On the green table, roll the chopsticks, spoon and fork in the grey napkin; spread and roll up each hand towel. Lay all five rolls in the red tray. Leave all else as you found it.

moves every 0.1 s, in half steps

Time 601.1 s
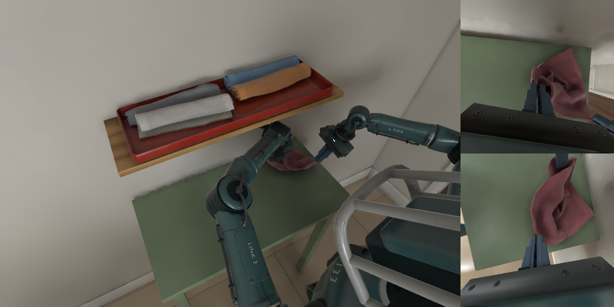C548 R577694413462593498457484589002e663641375 L538694415506594535596485525005e496631331

R509464462510502492500 L492468419504510505500
R509454451514502490500 L488458400505512506500
R508456452512502489500 L492460402503514507500e446438444
R499450451508502491500 L489452410499514504500e456442443
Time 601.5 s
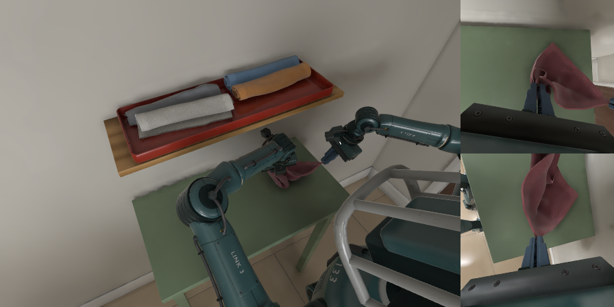C548 R579684403469595508457479588002e667638372 L536685393505592538598489515005e483618321

R490442447506502492500 L488442419497514505500e460454446
R484440445506502492500 L485436422495516504500e460462446
R484440445505502493500 L487436423495516504500
R485438444505502493500 L487436423495514504500
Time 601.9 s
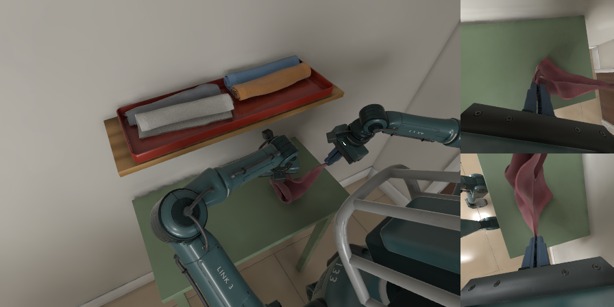C548 R576671391474596512457477588002e665631372 L532671377506593535600492504005e475609309

R482440444504502491500 L484436424495514504500
R472442449503502492500e459450506 L474440431496516502500
R461444454502502494500e451444505 L465444437496516502500
R459446457502502494490 L460444441496514502500
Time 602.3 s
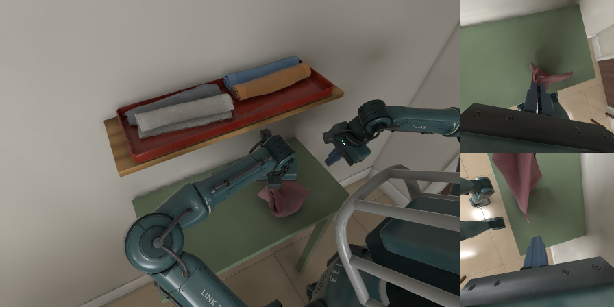C548 R569658380480597515457478588000e656621373 L526659362508594533600494494005e466605296

R467460467503500495500 L470456455496510502500
R484482484 L486480478497506501500
R498496499500500500500
hold
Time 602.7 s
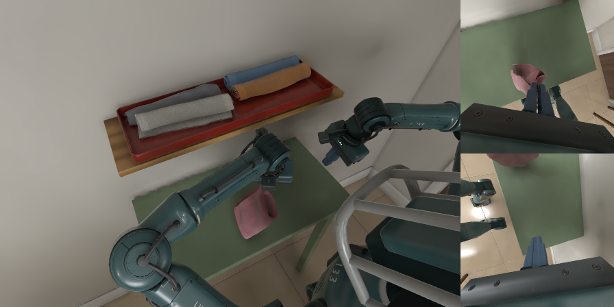C548 R566655377482597516457477587000e651616373 L523655358508595531599494490005e463605290

hold
hold
R500500500 L500500500
hold
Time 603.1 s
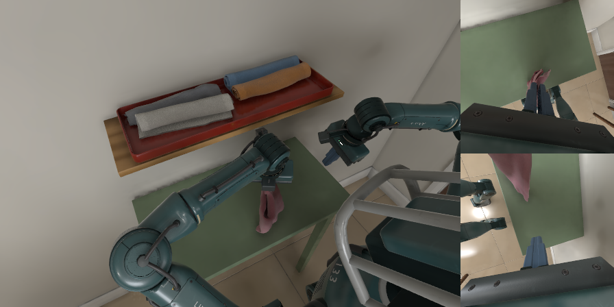C548 R566655377482597516457477587000e651616373 L523655358508595531599494490005e463605290

hold
hold
hold
hold
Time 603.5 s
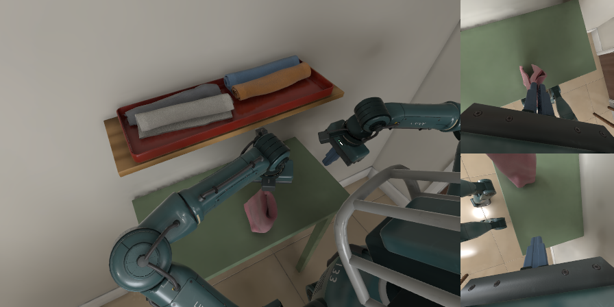C548 R566655377482597516457477587000e651616373 L523655358508595531599494490005e463605290

hold
hold
hold
hold
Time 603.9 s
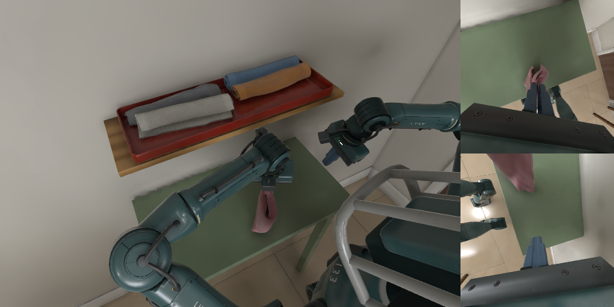C548 R566655377482597516457477587000e651616373 L523655358508595531599494490005e463605290

hold
hold
hold
hold
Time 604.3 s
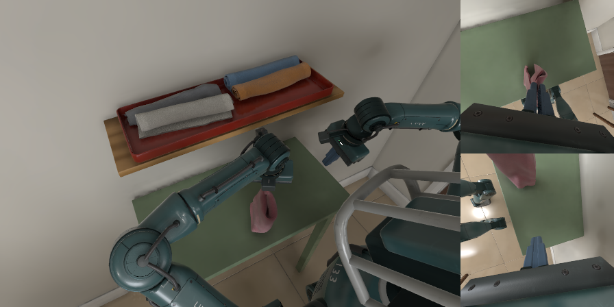C548 R566655377482597516457477587000e651616373 L523655358508595531599494490005e463605290

hold
hold
hold
hold
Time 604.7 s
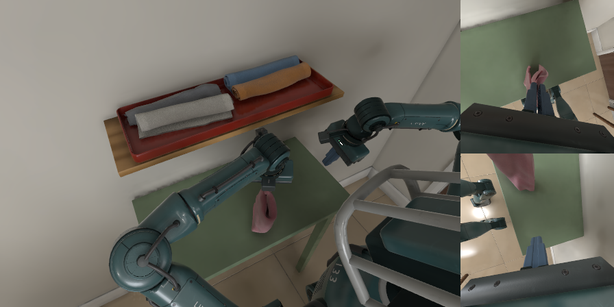C548 R566655377482597516457477587000e651616373 L523655358508595531599494490005e463605290

hold
hold
hold
hold
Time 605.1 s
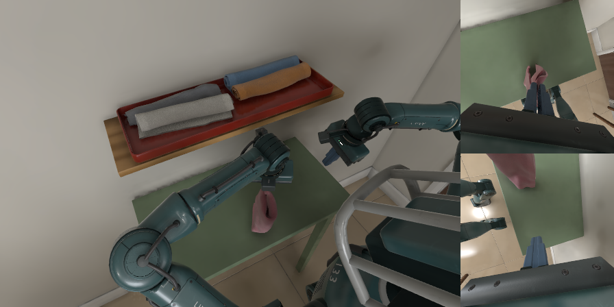C548 R566655377482597516457477587000e651616373 L523655358508595531599494490005e463605290

hold
hold
hold
hold
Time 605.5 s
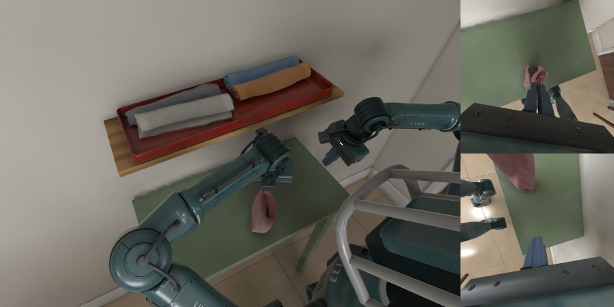C548 R566655377482597516457477587000e651616373 L523655358508595531599494490005e463605290

hold
hold
hold
hold
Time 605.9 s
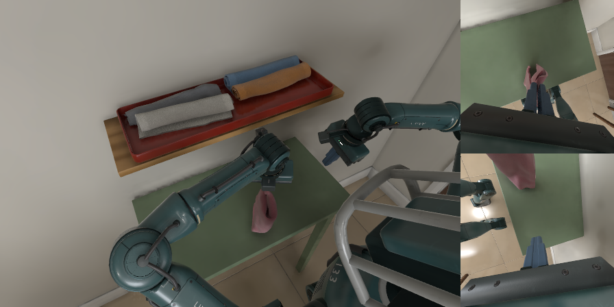C548 R566655377482597516457477587000e651616373 L523655358508595531599494490005e463605290

hold
hold
hold
hold
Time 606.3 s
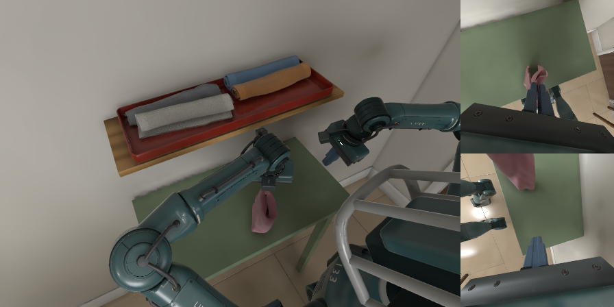C548 R566655377482597516457477587000e651616373 L523655358508595531599494490005e463605290

hold
hold
hold
hold
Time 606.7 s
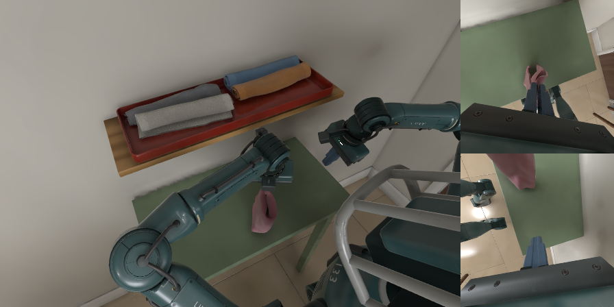C548 R566655377482597516457477587000e651616373 L523655358508595531599494490005e463605290

hold
hold
hold
hold
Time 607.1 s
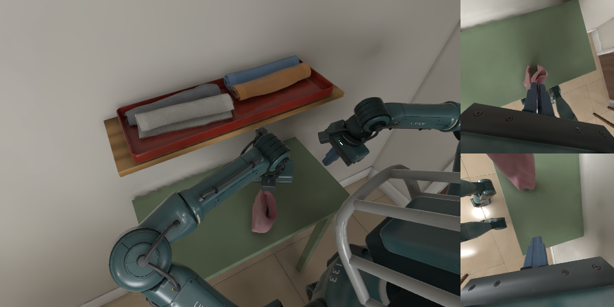C548 R566655377482597516457477587000e651616373 L523655358508595531599494490005e463605290

R500502500500500500530 L499496497500498500500
R503508499501500498500 L495478489497486498500
R504514498502502497500 L490458479493474495500
R505518496502502494500 L488448475492466494500
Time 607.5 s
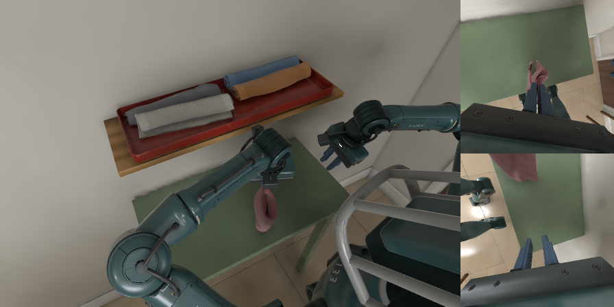C548 R567657376483597517458477588025e651616374 L522649355507595529600492503005e463603288

R505518496 L488452475492466494500
R504518498 L488468482493466495504
R503516499 L491484489496466495500e510482482
R503516499499500497500 L492492490499464494500
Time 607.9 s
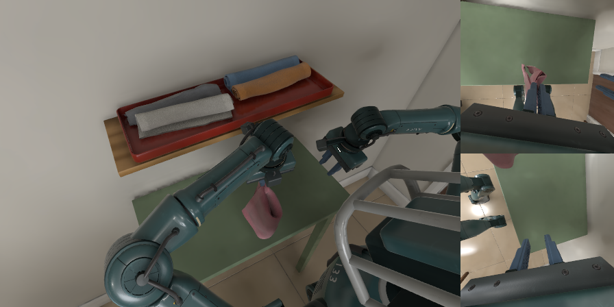C548 R568660376485597517457478588030e651617374 L520643352504596526596489526004e465599284

R503516499 L492492490499464494500
R503516499498500499500 L492494490497466493500
R503514499 L491494492497466493500
R503514499 L491492492499464494500
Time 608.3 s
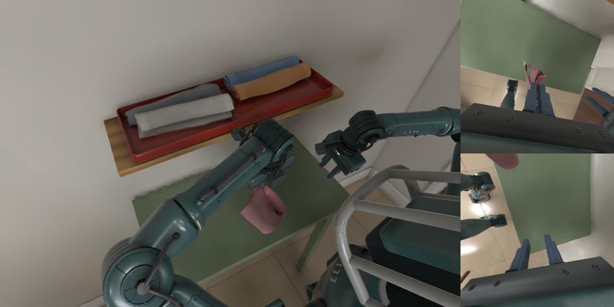C548 R568664376486598517457479588030e651619375 L518641349501597526584485553004e466597281

R502514497498500499500 L492492490499464494500
R504516498 L492494490497466493500
R503516499 L492494490497466493500e507488483
R503516499 L491492492499466494500e508486481
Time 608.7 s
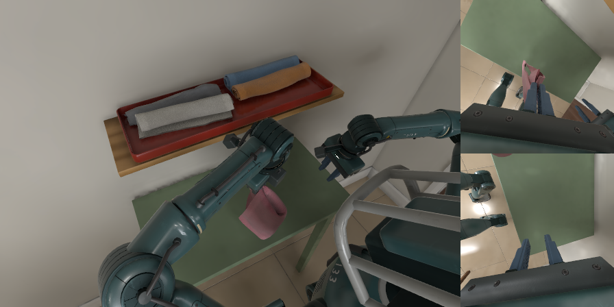C548 R569667376487598516457480588030e651620375 L516640347499597525566483573004e467595278

R503514499498500499500 L492492490499466494500e506488485
R501514498 L493496493500464493500e503490488
R501514498 L493500493500462493500e506492487
R501514498 L495500494500462493500e506492487
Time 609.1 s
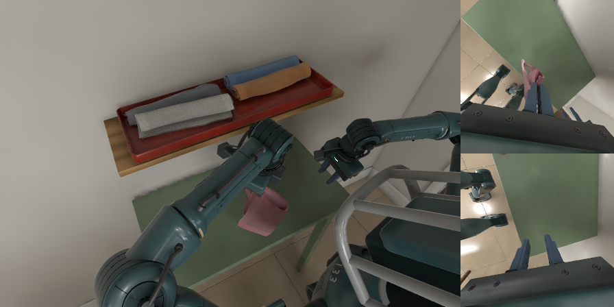C548 R569670375487598515457481588030e652621376 L515639346497597524547480586004e468593275

R501514498497500501500 L495500494500462493500
R501514498 L493500495502462494500
R501514498 L493500495502460494500e501498496
R499512497 L495498494500460493500e496504502
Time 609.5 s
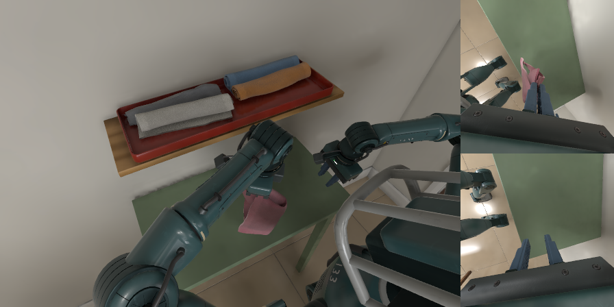C548 R570673375487598514457482588030e652623376 L513639344495597523515478596004e469592273

R501514496 L495500494500462493500
R502514497498500499500 L493500495500462493500
R501512498 L495500494501464496500
R500508500 L497500498499478497500
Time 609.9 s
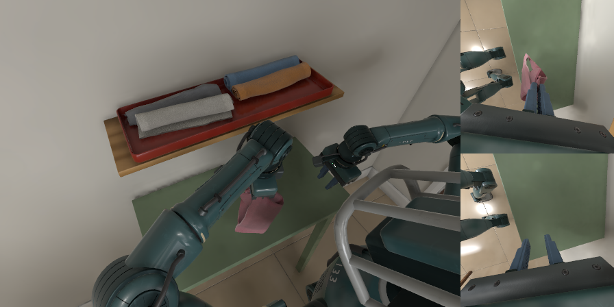C548 R570676374488598513457483588030e652624376 L512639343493597522489477597004e469591272

L498500499
L500500500500498500500
hold
hold
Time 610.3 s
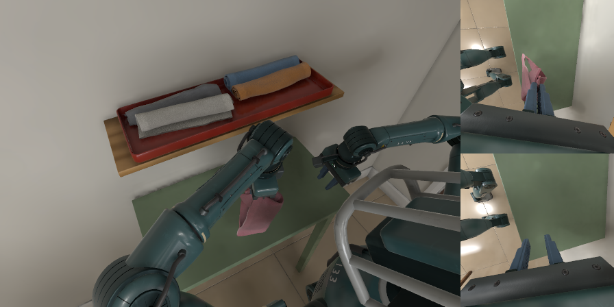C548 R570676374488598513457483588030e652624377 L512639343493597522487477597004e469591272

hold
hold
hold
hold
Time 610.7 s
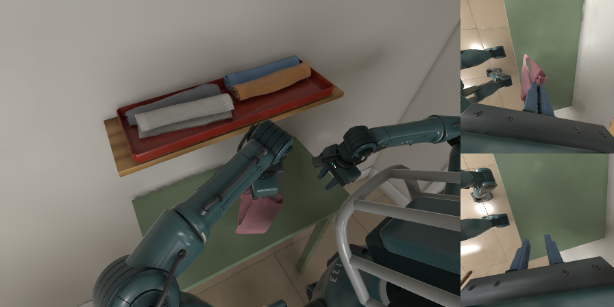C548 R570676374488598513457483588030e652624377 L512639343493597522487477597004e469591272

hold
hold
hold
hold
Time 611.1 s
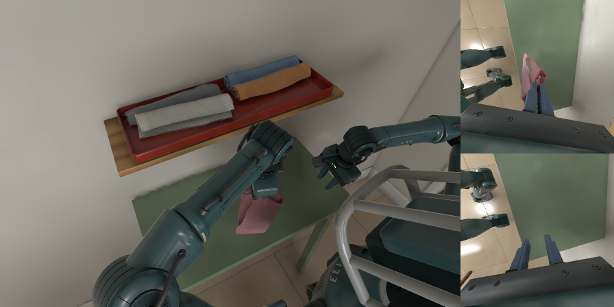C548 R570676374488598513457483588030e652624377 L512639343493597522487477597004e469591272

hold
hold
hold
hold
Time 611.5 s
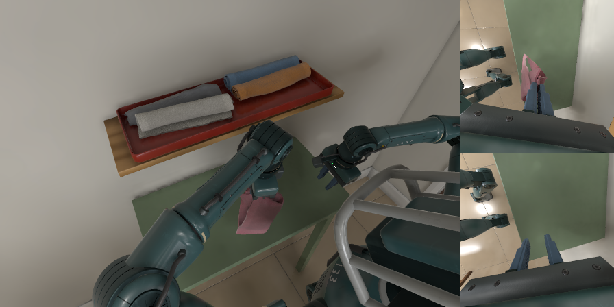C548 R570676374488598513457483588030e652624377 L512639343493597522487477597004e469591272

hold
hold
hold
hold
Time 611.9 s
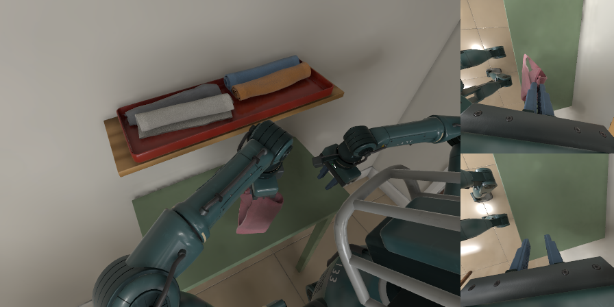C548 R570676374488598513457483588030e652624377 L512639343493597522487477597004e469591272

hold
hold
hold
hold
hold
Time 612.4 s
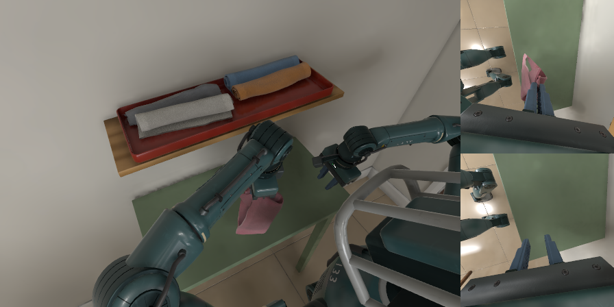C548 R570676374488598513457483588030e652624377 L512639343493597522487477597004e469591272

hold
hold
hold
hold
hold
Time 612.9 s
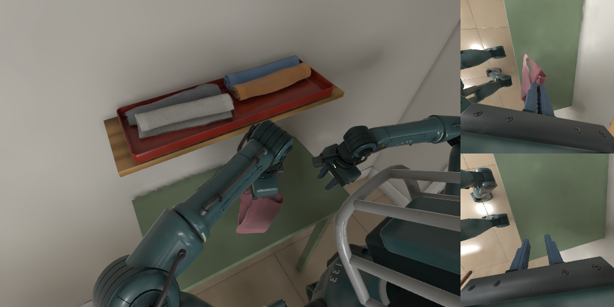C548 R570676374488598513457483588030e652624377 L512639343493597522487477597004e469591272

hold
R514500507 L508504513501496498500
R530500513 L516510526501494498500
R536500518 L521514534500494500500
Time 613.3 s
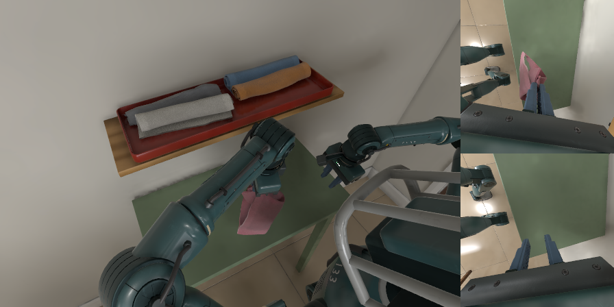C548 R574676376487598513457483589030e655625375 L514641347493597522485477596004e471591275

R535500517e536508483 L521514534501494498500
R533500515 L519512532501494498500
R531500514 L520512528501494498500
R520502509 L515510520
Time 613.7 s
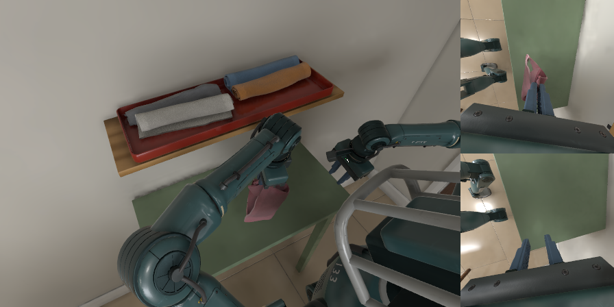C548 R581676380487598513457483589030e663628372 L519643353493597522481477595004e475589282

R507500505 L508506510
L504504505
R500500500 L505504503
L505504503
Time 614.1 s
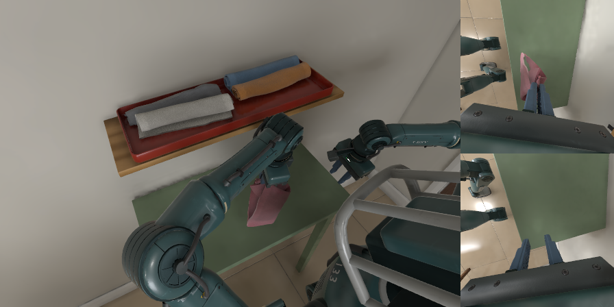C548 R581676380488598513457483588030e663628372 L520644354493597522480477595004e476589284

L505504503
L504504505
L504504505
L505504503
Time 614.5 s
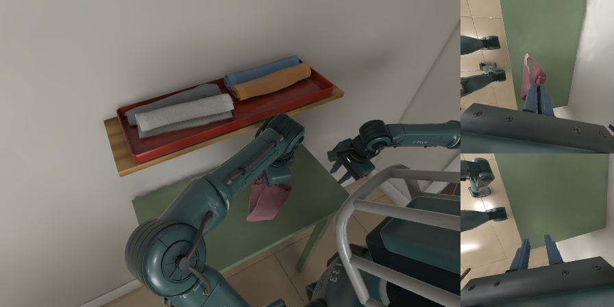C548 R581676380488598513457483588030e664628372 L521645355493597522480477595004e477590285

L505504503
L504504505
L504504505
L503504502
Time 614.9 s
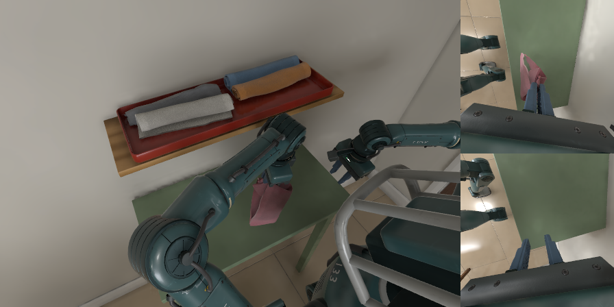C548 R581676380488598513457483588030e664628372 L522646356493597522481477595004e477590286

L505504503e507496500
L504504505
L504504505
L505504503
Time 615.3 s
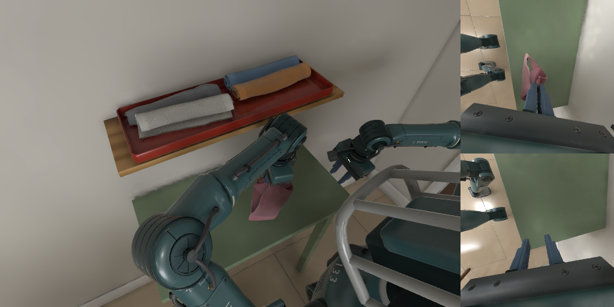C548 R581676380488598513457483588030e664628372 L523647357493597522481477595004e478589287

L505504503
L505504503
L504504505
L504504505
